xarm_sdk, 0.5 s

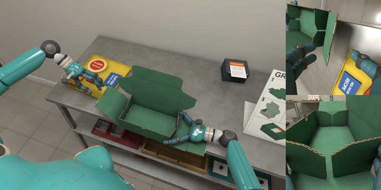R 451 -136 901, 3 99 -16, 100 -2 4, 126, tips 0 -87 138, 12 76 145, -12 74 146. L 458 230 990, -1 -66 -75, -12 74 -66, 61, tips 0 40 145, 12 -39 147, -12 -39 147. Base. Camera 25 -158 1633, 58 21 -79, 34 -94 0
right.set_servo_cartesian([451.2, -136.3, 900.5, 166.9, -80.3, 101.7])
right.set_gripper_position(850)
right.move_thumb(0.0, -87.1, 138.4)
right.move_index(11.5, 76.0, 145.2)
right.move_middle(-11.5, 74.4, 146.1)
left.set_servo_cartesian([457.9, 230.4, 990.0, -138.6, -4.9, -175.1])
left.set_gripper_position(413)
left.move_thumb(0.0, 39.6, 145.5)
left.move_index(11.5, -38.6, 146.6)
left.move_middle(-11.5, -39.0, 146.8)
base.move(0.0, 0.0, 0.0)

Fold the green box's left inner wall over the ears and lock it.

right.set_servo_cartesian([451.1, -136.2, 900.2, 166.9, -80.3, 101.7])
right.move_thumb(0.0, -71.1, 146.5)
right.move_index(11.5, 67.1, 148.2)
right.move_middle(-11.5, 58.5, 151.3)
left.set_servo_cartesian([471.5, 159.3, 1005.6, -141.9, -11.1, -167.7])
left.set_gripper_position(417)
left.move_thumb(0.0, 39.9, 145.5)
left.move_index(11.5, -38.9, 146.7)
left.move_middle(-11.5, -38.9, 146.9)
base.move(0.0, -0.1, 0.0)
